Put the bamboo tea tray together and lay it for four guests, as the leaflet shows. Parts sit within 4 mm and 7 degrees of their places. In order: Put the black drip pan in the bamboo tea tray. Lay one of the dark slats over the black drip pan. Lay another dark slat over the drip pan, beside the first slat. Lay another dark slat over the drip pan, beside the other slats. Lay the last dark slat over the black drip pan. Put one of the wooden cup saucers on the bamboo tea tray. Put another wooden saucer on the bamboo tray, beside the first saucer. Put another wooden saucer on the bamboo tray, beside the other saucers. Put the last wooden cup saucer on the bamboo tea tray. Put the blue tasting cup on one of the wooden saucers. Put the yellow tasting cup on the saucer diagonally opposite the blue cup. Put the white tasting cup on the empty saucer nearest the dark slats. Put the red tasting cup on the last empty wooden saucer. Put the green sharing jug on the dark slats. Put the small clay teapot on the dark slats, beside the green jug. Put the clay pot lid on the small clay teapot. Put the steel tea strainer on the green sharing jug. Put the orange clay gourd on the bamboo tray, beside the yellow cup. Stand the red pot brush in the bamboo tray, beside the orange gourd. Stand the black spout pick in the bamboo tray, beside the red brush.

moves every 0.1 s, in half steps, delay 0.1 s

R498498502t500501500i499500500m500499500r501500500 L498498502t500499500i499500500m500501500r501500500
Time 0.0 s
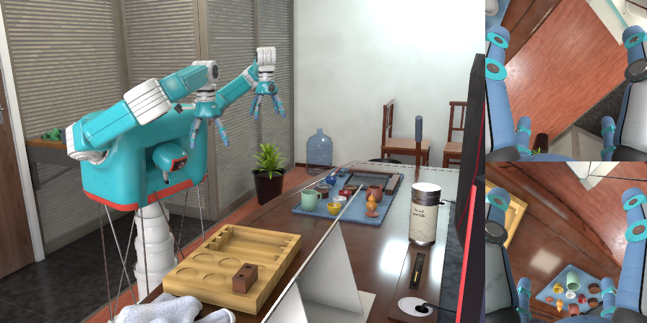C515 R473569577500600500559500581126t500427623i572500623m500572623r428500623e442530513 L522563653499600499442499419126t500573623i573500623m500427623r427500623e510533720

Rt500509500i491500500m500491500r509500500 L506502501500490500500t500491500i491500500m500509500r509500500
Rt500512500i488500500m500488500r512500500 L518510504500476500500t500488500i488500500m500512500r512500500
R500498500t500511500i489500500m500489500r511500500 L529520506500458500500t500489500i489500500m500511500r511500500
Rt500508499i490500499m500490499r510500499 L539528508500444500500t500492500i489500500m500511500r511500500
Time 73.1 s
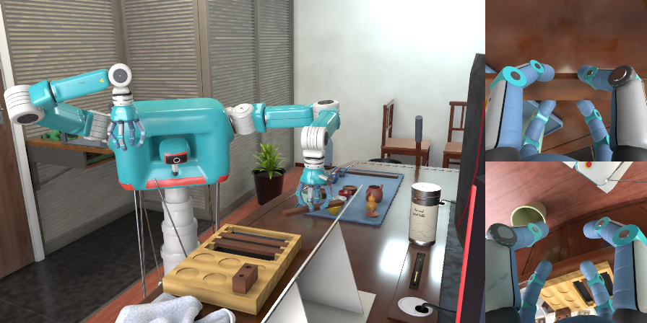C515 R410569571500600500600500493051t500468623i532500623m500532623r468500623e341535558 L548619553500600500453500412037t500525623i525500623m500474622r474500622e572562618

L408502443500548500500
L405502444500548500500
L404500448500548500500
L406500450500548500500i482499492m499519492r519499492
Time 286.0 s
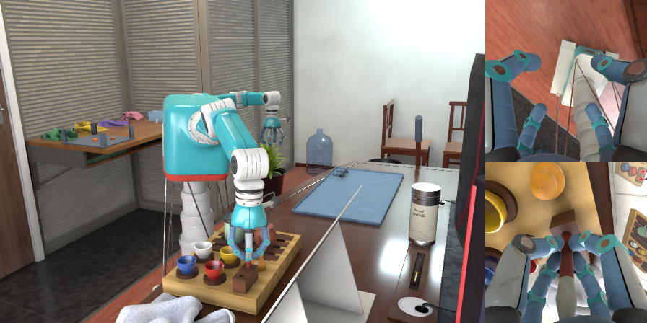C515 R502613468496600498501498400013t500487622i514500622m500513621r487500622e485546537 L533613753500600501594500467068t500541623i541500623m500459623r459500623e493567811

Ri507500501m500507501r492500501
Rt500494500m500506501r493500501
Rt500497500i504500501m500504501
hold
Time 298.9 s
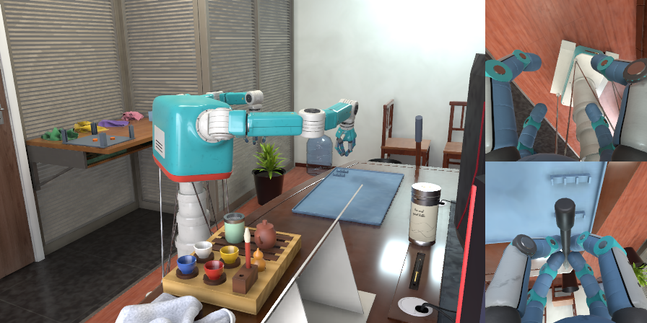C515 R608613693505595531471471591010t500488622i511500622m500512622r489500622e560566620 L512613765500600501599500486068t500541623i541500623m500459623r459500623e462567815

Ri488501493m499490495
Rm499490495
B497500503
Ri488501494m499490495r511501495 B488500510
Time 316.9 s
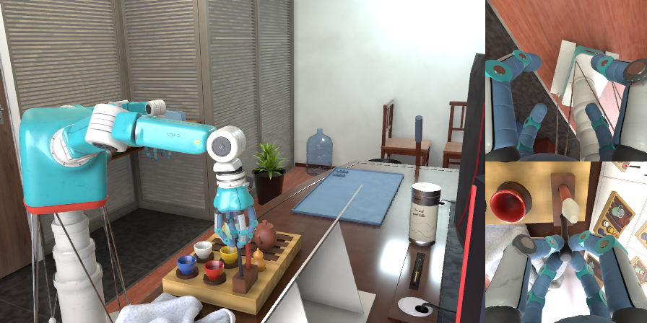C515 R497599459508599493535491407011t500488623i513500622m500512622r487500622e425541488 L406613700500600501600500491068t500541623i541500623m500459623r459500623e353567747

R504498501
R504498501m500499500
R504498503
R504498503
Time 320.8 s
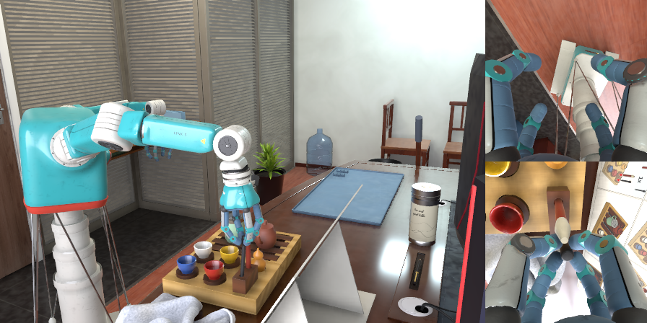C515 R500600462508599494535491407015t500486623i513500623m500514622r486500623e427541490 L406613700500600501600500491068t500541623i541500623m500459623r459500623e353567747

hold
Rt500501500
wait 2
R498496498
R497496495
R495496495
R493498494
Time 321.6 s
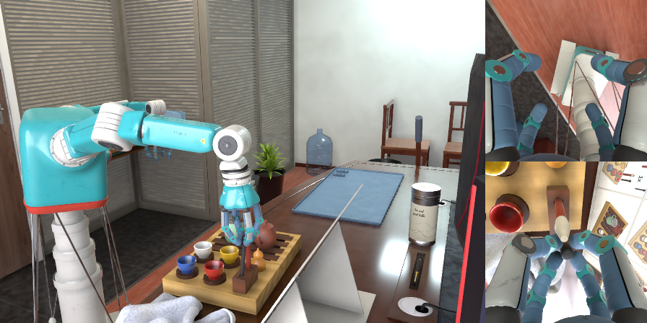C515 R500599462508599494535491407014t500487623i514500623m500514623r487500624e427541490 L406613700500600501600500491068t500541623i541500623m500459623r459500623e353567747

R493498494
R495496495
R495496497
R495496497
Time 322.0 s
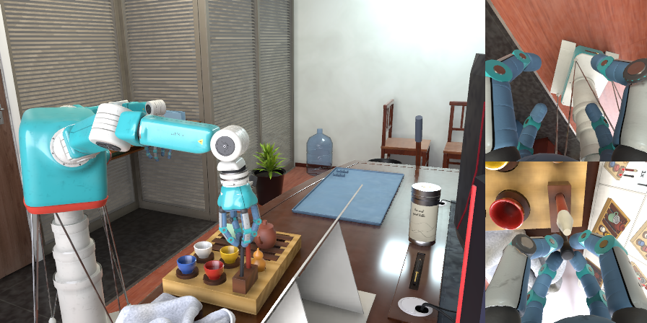C515 R498599460508599494535491407014t500487623i514500623m500514623r487500624e426541489 L406613700500600501600500491068t500541623i541500623m500459623r459500623e353567747

R495498495
R495498495
R495498495
R495496495
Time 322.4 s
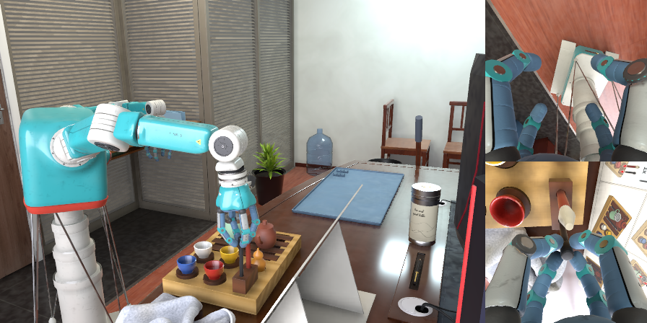C515 R498599460508599494535491407014t500487623i514500623m500514623r487500624e426542489 L406613700500600501600500491068t500541623i541500623m500459623r459500623e353567747

R493496494
hold
R496498497
hold
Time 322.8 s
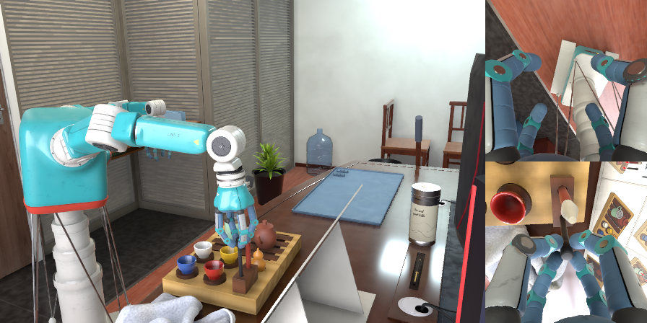C515 R497599459508599494535492407014t500487623i514500623m500514623r487500624e425542488 L406613700500600501600500491068t500541623i541500623m500459623r459500623e353567747

hold
Rt500496500i504500500m500504500r496500500
Rt500493500i507500500m500507500r493500500
Rt500493500
hold
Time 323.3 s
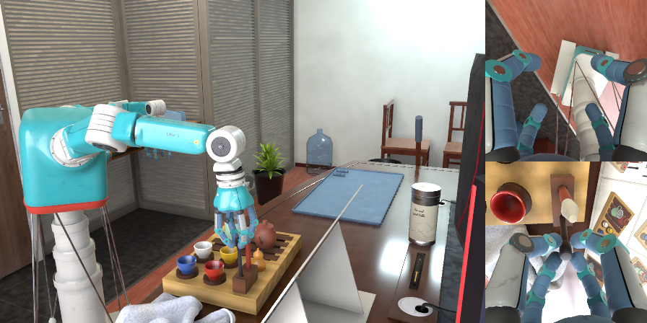C515 R497599459508599494535491407022t500482623i518500623m500517623r483500623e425542488 L406613700500600501600500491068t500541623i541500623m500459623r459500623e353567747

hold
hold
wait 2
R498484500
R498470500
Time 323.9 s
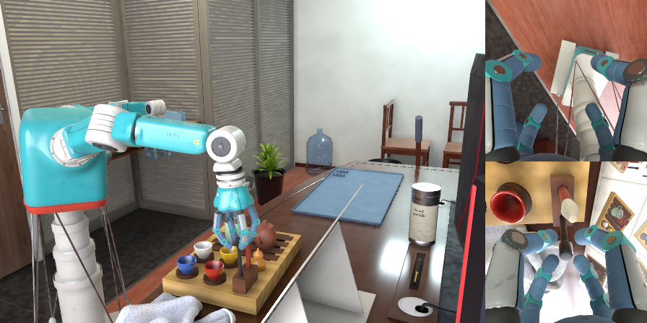C515 R497599459508599494535491407028t500479623i521500624m500521623r480500624e425541488 L406613700500600501600500491068t500541623i541500623m500459623r459500623e353567747

R495454503
R488442510t500496500i504500500m500504500r496500500
R466448526t500488500i512500500m500512500r487500500
R443462542t500480500i520500500m500520500r479500500
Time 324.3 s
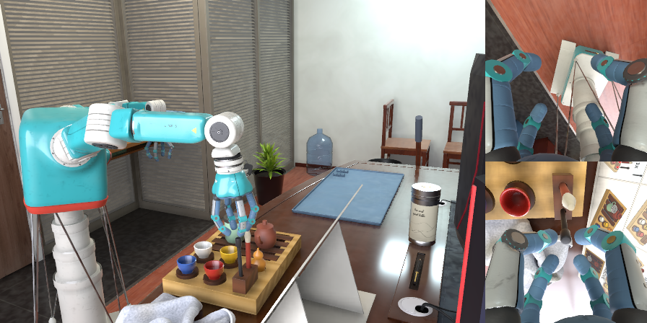C515 R495589460508599494535492407031t500477623i522500623m500522623r478500624e419540485 L406613700500600501600500491068t500541623i541500623m500459623r459500623e353567747

R430476553m500518500
R427486557
R434490552r495500499
R445492542
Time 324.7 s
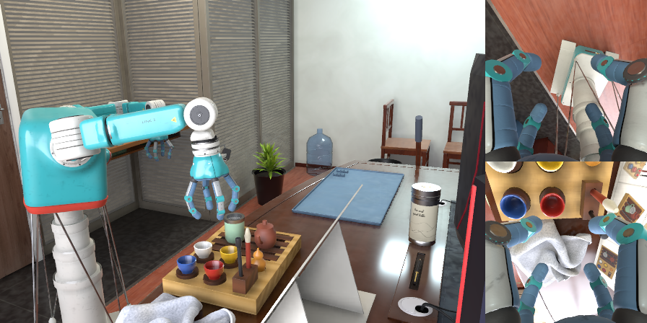C515 R480585472509599494535491407068t500459623i540500624m500540624r459500624e403547476 L406613700500600501600500491068t500541623i541500623m500459623r459500623e353567747

R462496529
R478498516
R491496506
hold
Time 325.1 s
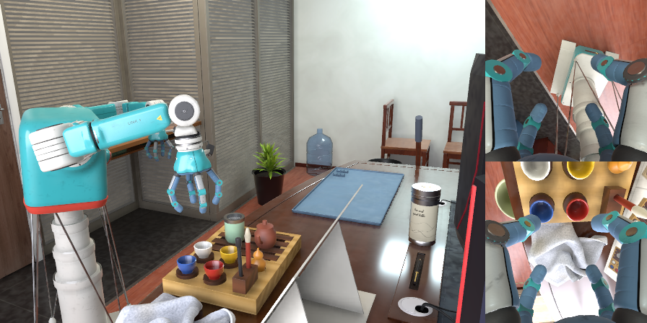C515 R473584477508599494535491407070t500459623i541500624m500542623r459500623e398549475 L406613700500600501600500491068t500541623i541500623m500459623r459500623e353567747

R500498500
hold
hold
hold
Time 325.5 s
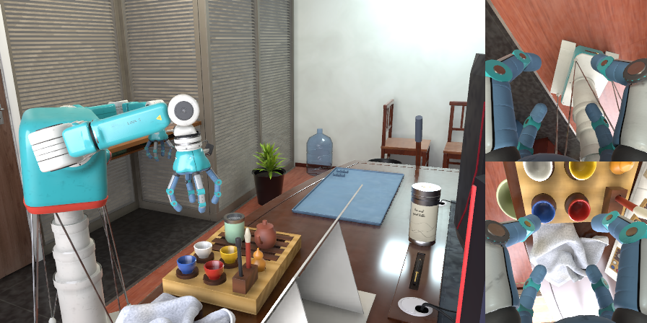C515 R473584477508599494535491407070t500459623i541500624m500542623r458500623e398549475 L406613699500600501600500491068t500541623i541500623m500459623r459500623e353567747

R498498500
hold
hold
hold
